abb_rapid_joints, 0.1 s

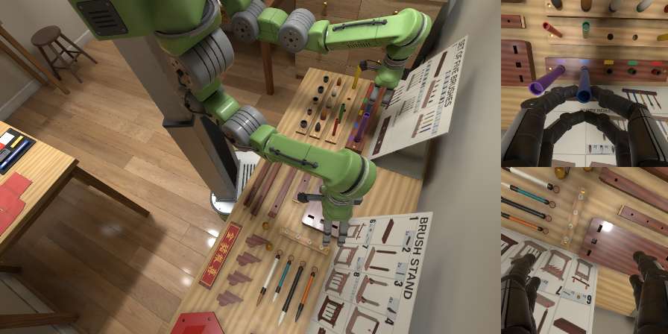R joints 39 -25 92 48 115 154 -15, 383 -446 178, 0 0 -100, 0 100 0, 126, tips 18 -74 147, 18 74 147, -18 74 147, -18 -74 147. L joints -25 25 52 32 53 -139 -35, 574 -36 172, 0 0 -100, 40 92 0, 10, tips 19 12 145, 18 -14 145, -18 -4 141, -18 5 141. Torso joints 725. Base. Camera 279 -664 866, -16 47 -87, 99 7 -15
T_ROB_R: MoveAbsJ [39.4,-25.2,92.2,48.0,114.9,153.8,-14.5], vmax, fine, tool0;
T_ROB_R: g_MoveTo 126.1;
T_ROB_R: Set_thumb [18.4,-73.9,146.7];
T_ROB_R: Set_index [18.4,73.7,146.7];
T_ROB_R: Set_middle [-18.4,73.7,146.7];
T_ROB_R: Set_ring [-18.4,-73.7,146.7];
T_ROB_L: MoveAbsJ [-25.3,24.8,51.9,31.6,53.0,-138.8,-34.9], vmax, fine, tool0;
T_ROB_L: g_MoveTo 10.5;
T_ROB_L: Set_thumb [19.0,12.3,144.9];
T_ROB_L: Set_index [18.4,-14.2,145.4];
T_ROB_L: Set_middle [-18.4,-4.0,141.1];
T_ROB_L: Set_ring [-18.4,5.2,141.3];
Set_torso [725.4];
Set_base [0.0,0.0,0.0];

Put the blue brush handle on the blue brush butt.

T_ROB_R: MoveAbsJ [39.5,-25.1,92.2,48.0,114.9,153.8,-14.5], vmax, fine, tool0;
T_ROB_R: Set_index [18.4,73.6,146.7];
T_ROB_R: Set_middle [-18.4,73.6,146.7];
T_ROB_R: Set_ring [-18.4,-73.6,146.7];
T_ROB_L: MoveAbsJ [-25.2,24.6,51.4,32.2,52.7,-138.1,-35.5], vmax, fine, tool0;
T_ROB_L: g_MoveTo 0.0;
T_ROB_L: Set_thumb [18.8,-19.8,124.6];
T_ROB_L: Set_index [18.4,31.0,112.4];
T_ROB_L: Set_middle [-18.4,28.3,116.6];
T_ROB_L: Set_ring [-18.4,-28.1,116.9];
